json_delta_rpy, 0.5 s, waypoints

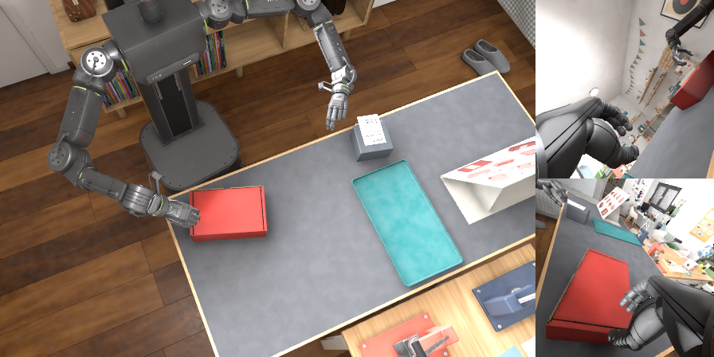R 584 -195 140, -12 16 -98, 77 64 1, 35, tips 12 16 104, 18 64 105, 3 63 105, -10 64 102, -23 66 92. L 554 372 98, 65 -52 -56, -31 49 -82, 21, tips 13 -23 104, 20 -56 105, 5 -57 105, -8 -34 55, -18 -33 50. Base. Camera 1031 -222 1440, -30 21 -93, 53 85 3

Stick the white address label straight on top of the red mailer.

{"right": {"position": {"x": 4.0, "y": -6.5, "z": 1.2}, "rotation": {"roll": -1.3, "pitch": -0.4, "yaw": 3.1}, "thumb": {"thumb_x": 0.0, "thumb_y": 0.3, "thumb_z": 0.0}, "ring": {"ring_x": 0.0, "ring_y": 0.1, "ring_z": 0.0}, "little": {"little_x": 0.1, "little_y": 0.2, "little_z": 0.0}}, "left": {"position": {"x": -32.3, "y": 150.3, "z": -13.9}, "rotation": {"roll": -9.9, "pitch": 1.2, "yaw": 21.0}, "grip": 0.30, "thumb": {"thumb_x": 0.1, "thumb_y": 2.0, "thumb_z": 0.4}, "index": {"index_x": 0.0, "index_y": -1.8, "index_z": 0.3}, "middle": {"middle_x": 0.0, "middle_y": -0.8, "middle_z": 1.0}, "ring": {"ring_x": 0.0, "ring_y": 0.5, "ring_z": 0.4}, "little": {"little_x": 1.0, "little_y": 0.0, "little_z": 0.1}}, "base": {"forward": 0.0, "left": -0.1, "turn_left": 0.0}}
